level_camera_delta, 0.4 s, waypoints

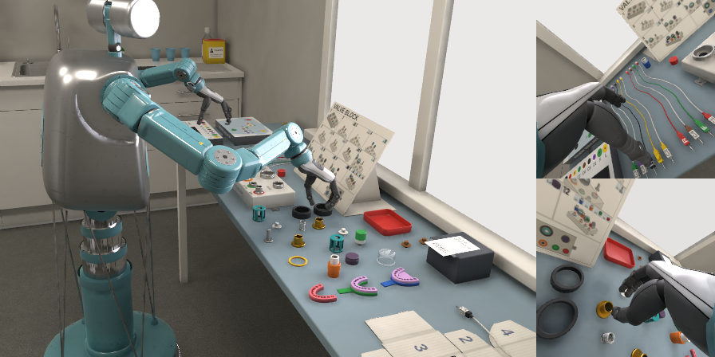R 174 636 1472, 0 100 0, 98 0 -19, 30, tips 16 25 124, 23 70 125, 7 70 125. L -188 551 2031, 0 100 0, -93 0 -37, 96, tips 15 12 123, 21 -106 124, 4 -106 125. Base. Camera 716, 1 36 93, 100 -3 0

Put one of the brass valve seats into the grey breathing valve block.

R500511500500500500506t500496501i500502500m500502501 B500500500
